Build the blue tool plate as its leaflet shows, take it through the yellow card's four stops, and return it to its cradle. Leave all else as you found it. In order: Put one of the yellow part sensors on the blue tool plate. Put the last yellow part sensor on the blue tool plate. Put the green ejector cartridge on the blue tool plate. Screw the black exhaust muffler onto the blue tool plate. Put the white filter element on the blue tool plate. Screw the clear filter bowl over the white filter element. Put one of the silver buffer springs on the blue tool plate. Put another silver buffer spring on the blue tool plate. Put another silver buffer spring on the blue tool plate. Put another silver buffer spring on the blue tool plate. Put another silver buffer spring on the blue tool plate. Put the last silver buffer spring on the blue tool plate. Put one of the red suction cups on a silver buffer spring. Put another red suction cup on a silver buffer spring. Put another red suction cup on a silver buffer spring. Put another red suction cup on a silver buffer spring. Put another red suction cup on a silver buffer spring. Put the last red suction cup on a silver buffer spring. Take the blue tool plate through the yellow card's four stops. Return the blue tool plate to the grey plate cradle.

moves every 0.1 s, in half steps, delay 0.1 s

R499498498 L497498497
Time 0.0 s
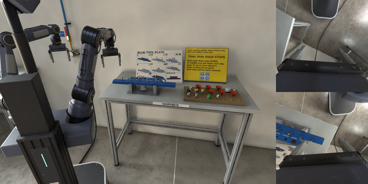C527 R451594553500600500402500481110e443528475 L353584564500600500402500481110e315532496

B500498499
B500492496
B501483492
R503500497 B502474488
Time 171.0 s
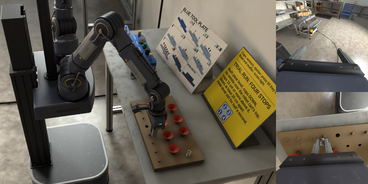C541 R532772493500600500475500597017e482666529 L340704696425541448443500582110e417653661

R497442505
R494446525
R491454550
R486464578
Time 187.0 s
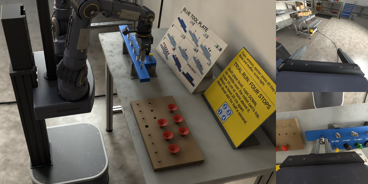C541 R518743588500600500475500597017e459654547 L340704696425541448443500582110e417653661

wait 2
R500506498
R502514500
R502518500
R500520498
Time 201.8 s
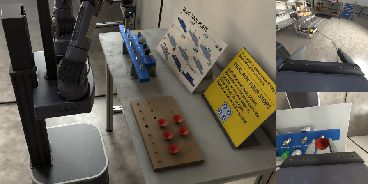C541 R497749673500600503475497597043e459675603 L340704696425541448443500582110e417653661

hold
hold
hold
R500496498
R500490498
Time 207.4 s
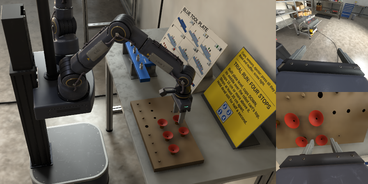C541 R559769514500600500475500597056e494672537 L340704696425541448443500582110e417653661

R498522500
R498510498
R498502498
hold
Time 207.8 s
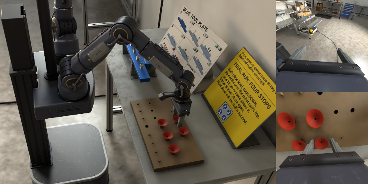C541 R559774514500600500475500597056e496674537 L340704696425541448443500582110e417653661

R498498500500500500460
R498498498500500500460
R498498498500500500460
hold
R498500500500500500460
R498500500500500500490
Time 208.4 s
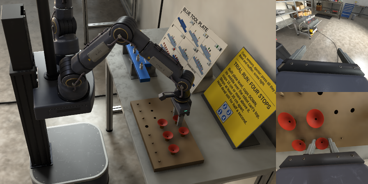C541 R559774514500600500475500597039e496674537 L340704696425541448443500582110e417653661

R498500500500500500490
R498500502500500500490
R498500500500500500490
R498500500500500500490
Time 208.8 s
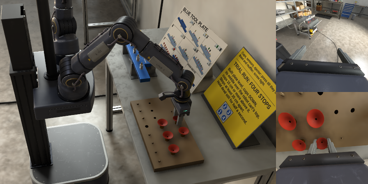C541 R559773514500600500475500597034e496674537 L340704696425541448443500582110e417653661

R498500500500500500490
R498500500500500500490
R498500500500500500490
R498500500500500500490
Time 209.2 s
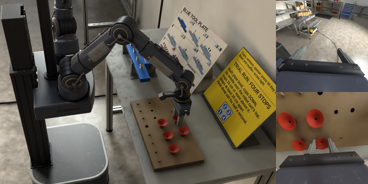C541 R559773514500600500475500597039e496674537 L340704696425541448443500582110e417653661

R498500500500500500490
hold
hold
hold
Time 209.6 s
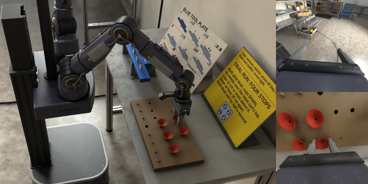C541 R559773514500600499475500597042e496674537 L340704696425541448443500582110e417653661

R498486500
R498470500
R500450500
R498442502
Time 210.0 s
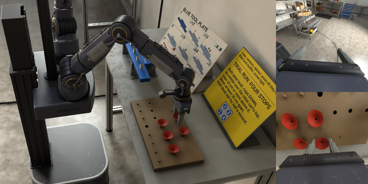C541 R559770514500600500475500597043e495673537 L340704696425541448443500582110e417653661

R488442523
R478448547
R467458575
R460466593
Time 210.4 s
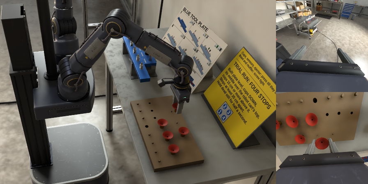C541 R557759521500600499475501597043e489668538 L340704696425541448443500582110e417653661

R456470604
R455470602
R455472600e455476522
R455470602e457478522
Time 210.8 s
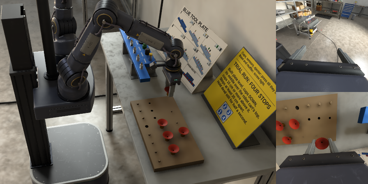C541 R548752541500600499475501597043e478661543 L340704696425541448443500582110e417653661

R456470604e461482519
R457472601e466486516
R457472599e469488518
R457472599
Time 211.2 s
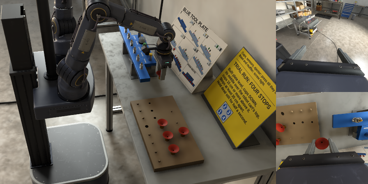C541 R539747563500600499475501597043e470657547 L340704696425541448443500582110e417653661

R455476602
R456480604
R455486602
R454492606
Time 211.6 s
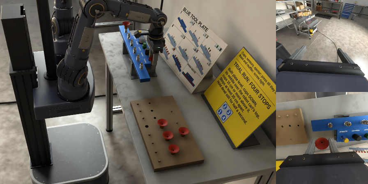C541 R531742584500600499475501597043e465656552 L340704696425541448443500582110e417653661

R456494604
R456494604
R456494604e488506555
R455494602502500500500e486508557
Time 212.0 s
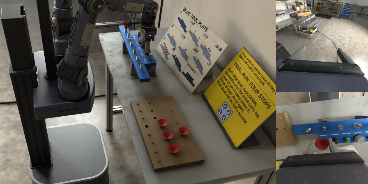C541 R521741606500600499475501597043e463656561 L340704696425541448443500582110e417653661

R454492604
R456492604
R456494604
R456494604
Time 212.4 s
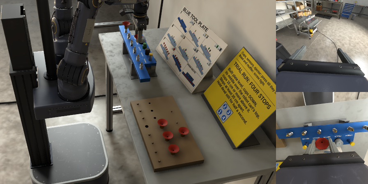C541 R513740628500600499475501597043e461658573 L339704696425541448443500582110e417653661

R455494602
R457496597
R464502582
R474510560
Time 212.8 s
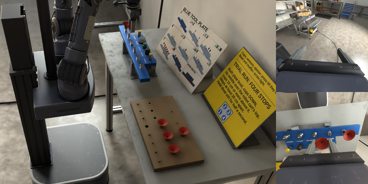C541 R504739650500600499475501597043e459663586 L339704696425541448443500582110e417653661

R485516531
R496520509
R500516498
R499508496
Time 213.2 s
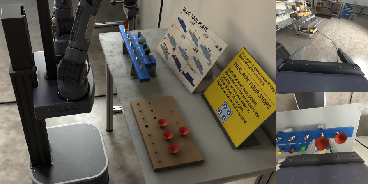C541 R501743656500600500475500597043e459667592 L340704696425541448443500582110e417653661

R499502496
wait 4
R499498496
hold
hold
R499500496
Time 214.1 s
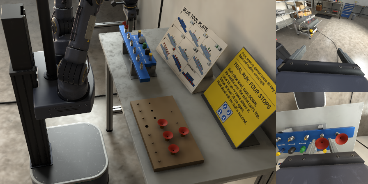C541 R501743656500600500475500597043e459667592 L340704696425541448443500582110e417653661

hold
hold
R498500498504500501500
R498502500509500503500
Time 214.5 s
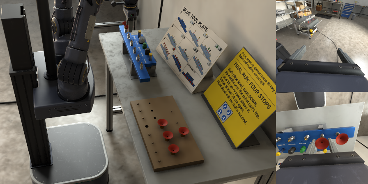C541 R501744655500600500475500597043e459667592 L340704696425541448443500582110e417653661

R498506498
R498510498
R498512498502500500500
R500516498
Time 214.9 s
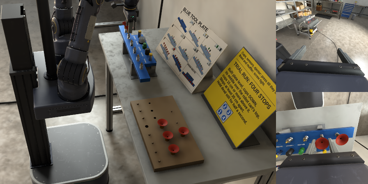C541 R501745656499600504475496597043e459666591 L340704696425541448443500582110e417653661

R499518496
R499518496e496504509
R500516498
R500518498
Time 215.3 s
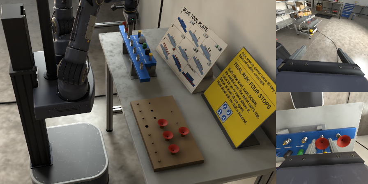C541 R501748656499600505475495597043e459666591 L339704696425541448443500582110e417653661

R500522498
R499524496
hold
R499522496
R499516496
R499508496
R499504496
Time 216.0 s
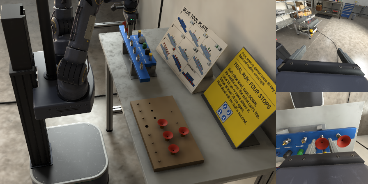C541 R501749656500600504475496597043e459666592 L339704696425541448443500582110e417653661

R499498496
hold
hold
R499498496500500500510
R499498496500500500509
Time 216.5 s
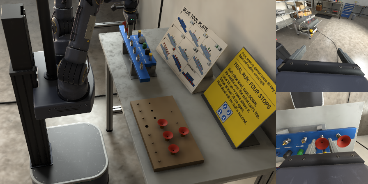C541 R501749656499600504475496597043e459666592 L340704696425541448443500582110e417653661

hold
hold
R498496498
R498490498
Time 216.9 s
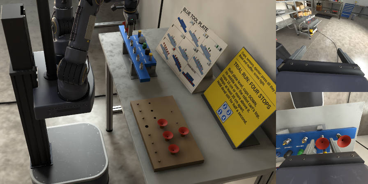C541 R501748656499600504475496597052e459666591 L340704696425541448443500582110e417653661

R498484498
R500476498
R501470492500500500504
R508472468
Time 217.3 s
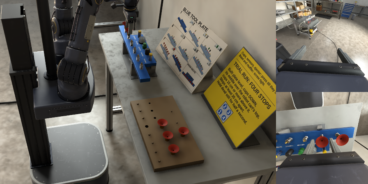C541 R501745656499600504475496597052e459666591 L340704696425541448443500582110e417653661

R517478436
R524490410
R526498398498500500500
R529504391
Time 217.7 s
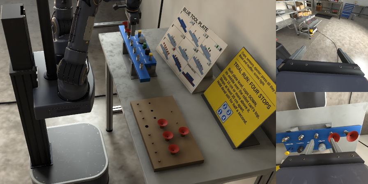C541 R505741642499600504475496597056e459661582 L340704696425541448443500582110e417653661

R528506387
R530506387
R529506391e497486440
R529506389
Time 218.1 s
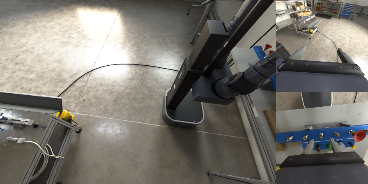C560 R748649386501600504514496599056e680563357 L618611522411541480478500598110e677560460

R483506385497500499500
R485506384
R485506388498500501500
R485506388
